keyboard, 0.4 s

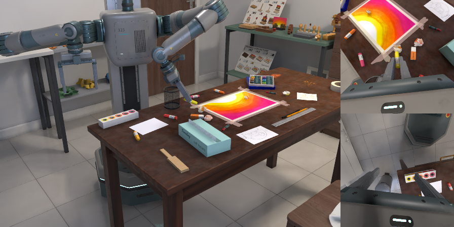R -417 517 1455, 0 100 0, 96 0 29, 128. L 75 616 1551, 52 85 1, 3 0 -100, 16. Base. Camera 686, -1 41 91, 100 2 0

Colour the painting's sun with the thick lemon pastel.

L> d27 r13 w20 i1 e10 j12 x16
